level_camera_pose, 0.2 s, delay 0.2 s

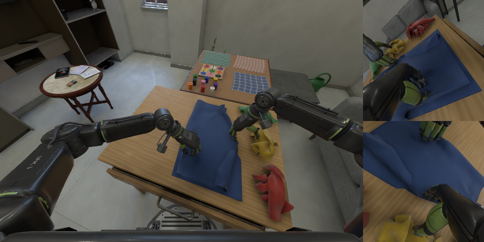R 301 529 340, 46 87 -17, -84 49 24, 80, tips 15 -1 124, 21 94 125, 4 94 125, -12 95 121, -28 96 107. L 34 556 279, -1 100 0, -99 -1 17, 10, tips 15 -35 124, 21 -60 125, 4 -60 125, -13 -56 122, -28 -57 109. Base. Head 0 50. Camera 1334, 0 77 64, 100 0 0
R575632335546587483416549524080t500500500i500500500m500500500r500500500l500500500 L508639320499600500401499517010t500500500i500500500m500500500r500500500l500500500 B500500500 E500500

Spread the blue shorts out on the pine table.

R575631335547587483416550524071t500508500i500493500m500493500r500493500l500494501 L508639320499600500401499517014t500502500i500498500m500499500r500499500l500499500
